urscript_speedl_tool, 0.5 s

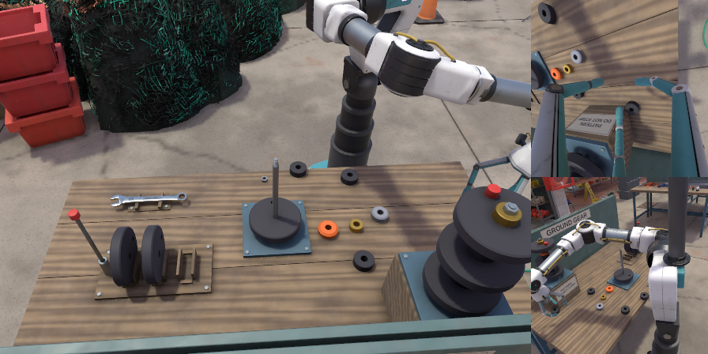R 543 812 658, -34 94 -1, 72 25 -65, 68, tips 0 -41 199, 35 20 199, -35 20 199. Base. Camera 971, -1 73 68, 100 1 0

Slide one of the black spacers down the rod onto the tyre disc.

speedl(in_tool([-0.127, 0.125, 0.137, -0.21, -0.12, -0.31]), a=5)
rq_move(155)
set_thumb([0.000, 0.000, 0.000])
set_index([0.000, 0.000, 0.000])
set_middle([0.000, 0.000, 0.000])
set_base([0.000, 0.000, 0.000])
